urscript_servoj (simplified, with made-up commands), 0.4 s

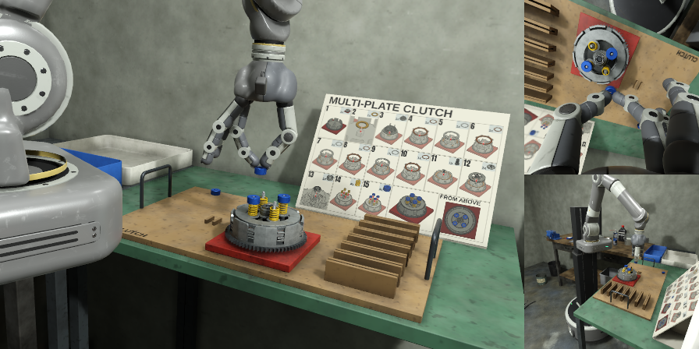R joints 3 17 16 116 -21 56 -128, 516 94 168, 0 0 -100, -64 77 0, 0, tips 0 -12 176, 30 94 176, 0 11 178, -30 95 176. Torso joints 781. Camera -69 -545 360, 66 71 -25, 74 -66 7
servoj([0.0508, 0.2944, 0.2878, 2.0173, -0.3715, 0.9854, -2.2255])
rq_move(255)
set_thumb([0.000, -0.012, 0.176])
set_index([0.030, 0.094, 0.176])
set_middle([0.000, 0.011, 0.178])
set_ring([-0.030, 0.095, 0.176])
set_torso([0.781])

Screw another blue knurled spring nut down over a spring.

servoj([0.1728, 0.2767, 0.3570, 2.0915, -0.3742, 0.9239, -2.7268])
set_thumb([0.000, -0.004, 0.172])
set_middle([0.000, -0.004, 0.171])
